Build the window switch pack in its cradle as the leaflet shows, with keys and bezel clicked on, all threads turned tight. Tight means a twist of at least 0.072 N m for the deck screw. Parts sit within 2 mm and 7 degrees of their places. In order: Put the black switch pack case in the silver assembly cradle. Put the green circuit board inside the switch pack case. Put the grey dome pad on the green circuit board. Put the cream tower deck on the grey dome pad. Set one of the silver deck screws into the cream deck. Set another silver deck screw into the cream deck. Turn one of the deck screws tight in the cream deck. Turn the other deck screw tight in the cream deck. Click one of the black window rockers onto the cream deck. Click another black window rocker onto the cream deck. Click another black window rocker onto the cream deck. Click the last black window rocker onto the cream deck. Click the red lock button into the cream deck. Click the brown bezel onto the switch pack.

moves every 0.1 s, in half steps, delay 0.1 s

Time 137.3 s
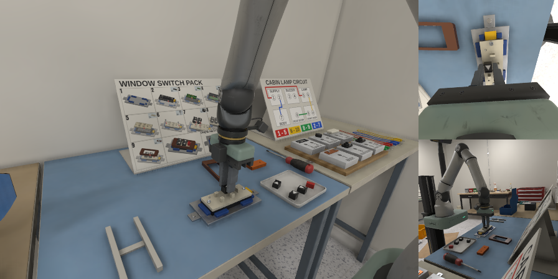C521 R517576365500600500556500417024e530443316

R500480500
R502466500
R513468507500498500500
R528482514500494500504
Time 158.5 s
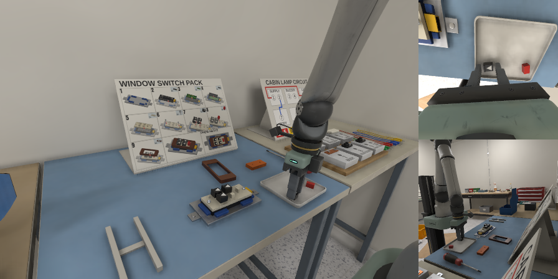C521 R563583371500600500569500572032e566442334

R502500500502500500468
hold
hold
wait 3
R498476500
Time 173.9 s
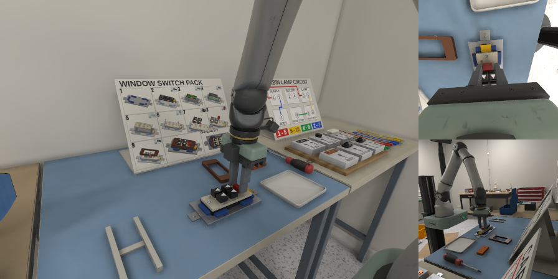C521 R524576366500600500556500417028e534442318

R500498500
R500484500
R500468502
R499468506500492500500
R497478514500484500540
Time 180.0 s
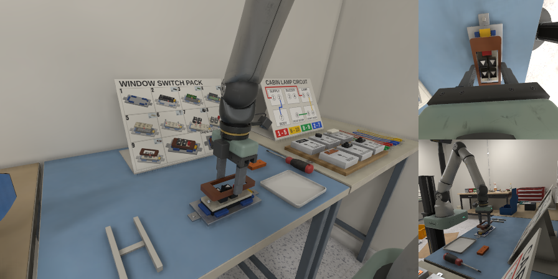C521 R517572362500600500556500417056e533440312

hold
R500504500
R500510500
R500518500
R500522500
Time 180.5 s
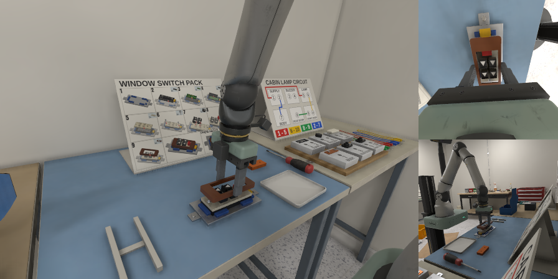C521 R517575362499600500556500417056e532441314

R500522500
R500520500
R500518500
R500516500
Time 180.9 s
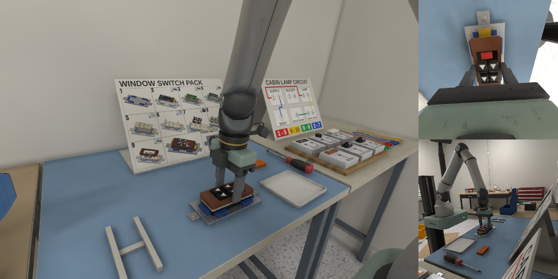C521 R517579362500600500556500417056e530443317

R500516500
R500522498
R500524498
R500526500
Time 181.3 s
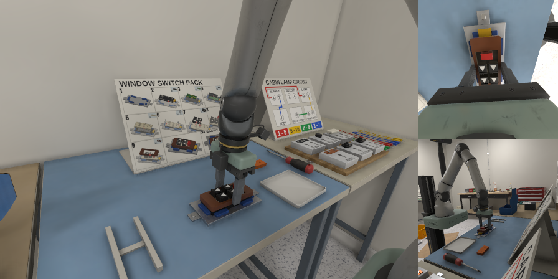C521 R517580362499600500556501417056e530443317

hold
hold
R500518500
R500512500
R500504500
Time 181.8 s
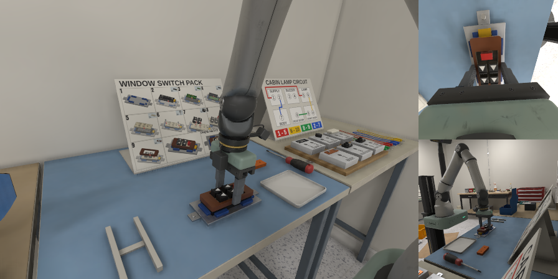C521 R517580362499600500556501417056e530443317

R500496500
hold
R500496500
hold
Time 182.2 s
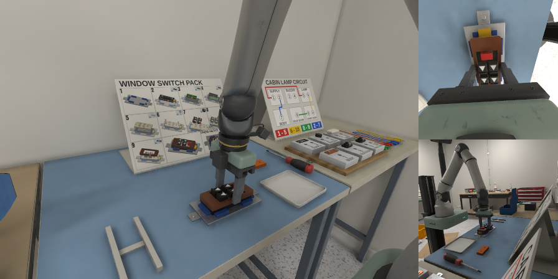C521 R517579362499600500556500417056e530443317

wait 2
R500502500
R500504500
hold
R500502500500500498510
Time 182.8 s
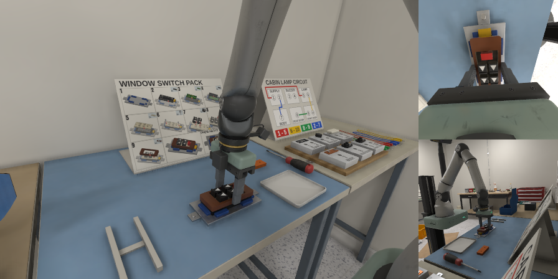C521 R517579362500600500556500417056e530443317

R500502498500500500509
R500502500500500500500
hold
R500498500
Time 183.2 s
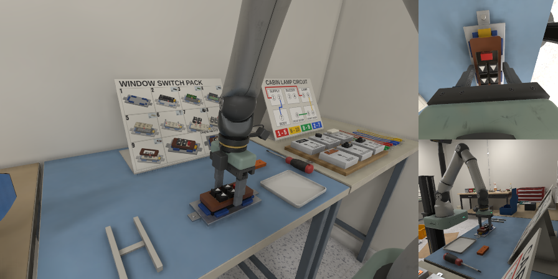C521 R517580362500600500556500417065e530443317

R500484498
R500466498
R500444500
R500426500
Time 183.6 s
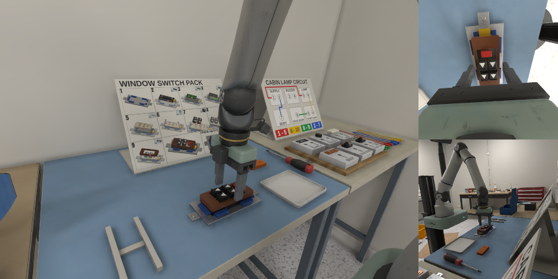C521 R517572362500600500556500417065e533440312

R500418500
R500416500
R500418502
R500422500
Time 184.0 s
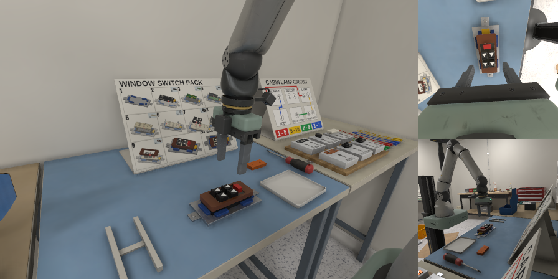C521 R517554362500600500556500417065e544433302

R500438500
R500458500
R500480502
hold
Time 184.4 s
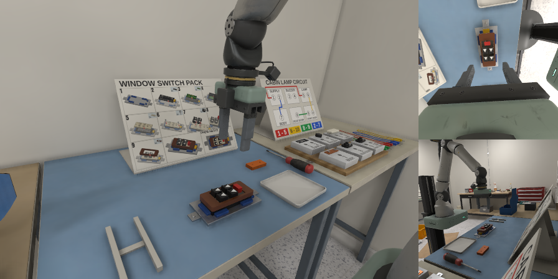C521 R518544362500600500556500417065e550430298

hold
hold
hold
hold
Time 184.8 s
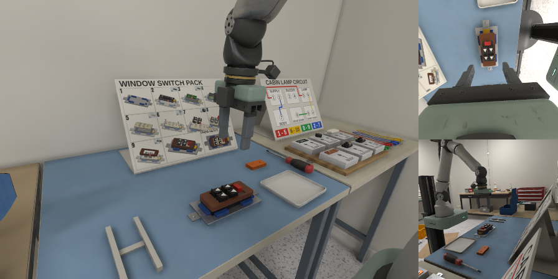C521 R517544362500600500556500417065e550430298

hold
hold
hold
hold
